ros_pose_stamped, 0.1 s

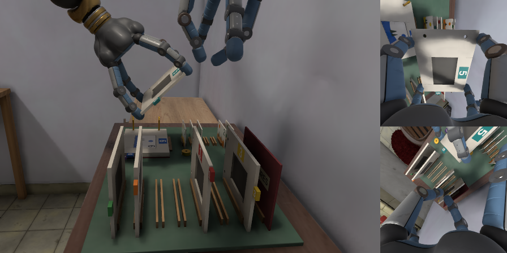R 712 -132 1174, -15 0 -99, 99 0 -15, 8, tips 0 -14 178, 143 0 160, 0 14 179, -146 0 158. L 629 39 1083, 70 1 -71, 50 71 50, 186, tips 0 107 179, 97 0 180, 3 -99 180, -99 2 180. Base. Camera 613 -627 1217, 13 93 -34, 99 -12 5
right_pose: {position: {x: 0.7125, y: -0.1316, z: 1.1742}, orientation: {x: -0.704, y: -0.706, z: 0.055, w: 0.054}}
right_gripper: {position: 0.0083}
right_thumb: {thumb_x: 0.0000, thumb_y: -0.0143, thumb_z: 0.1784}
right_index: {index_x: 0.1435, index_y: 0.0000, index_z: 0.1599}
right_middle: {middle_x: -0.0001, middle_y: 0.0137, middle_z: 0.1785}
right_ring: {ring_x: -0.1459, ring_y: 0.0001, ring_z: 0.1577}
left_pose: {position: {x: 0.6286, y: 0.0393, z: 1.0834}, orientation: {x: 0.351, y: 0.856, z: 0.149, w: 0.350}}
left_gripper: {position: 0.1856}
left_thumb: {thumb_x: 0.0000, thumb_y: 0.1066, thumb_z: 0.1792}
left_index: {index_x: 0.0973, index_y: -0.0004, index_z: 0.1805}
left_middle: {middle_x: 0.0026, middle_y: -0.0986, middle_z: 0.1802}
left_ring: {ring_x: -0.0993, ring_y: 0.0024, ring_z: 0.1799}
base: {forward: 0.0000, left: 0.0000, turn_left: 0.000}

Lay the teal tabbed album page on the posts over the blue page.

right_pose: {position: {x: 0.7122, y: -0.1778, z: 1.1602}, orientation: {x: -0.706, y: -0.708, z: 0.018, w: 0.017}}
right_gripper: {position: 0.0082}
right_thumb: {thumb_x: 0.0000, thumb_y: -0.0137, thumb_z: 0.1778}
right_index: {index_x: 0.1465, index_y: 0.0000, index_z: 0.1569}
right_middle: {middle_x: 0.0000, middle_y: 0.0138, middle_z: 0.1785}
right_ring: {ring_x: -0.1458, ring_y: 0.0002, ring_z: 0.1580}
left_pose: {position: {x: 0.6136, y: 0.0691, z: 1.0656}, orientation: {x: 0.366, y: 0.892, z: 0.105, w: 0.243}}
left_gripper: {position: 0.1707}
left_thumb: {thumb_x: 0.0000, thumb_y: 0.0947, thumb_z: 0.1822}
left_index: {index_x: 0.0773, index_y: 0.0076, index_z: 0.1835}
left_middle: {middle_x: -0.0084, middle_y: -0.0766, middle_z: 0.1832}
left_ring: {ring_x: -0.0753, ring_y: -0.0056, ring_z: 0.1829}
base: {forward: -0.0001, left: 0.0000, turn_left: 0.000}
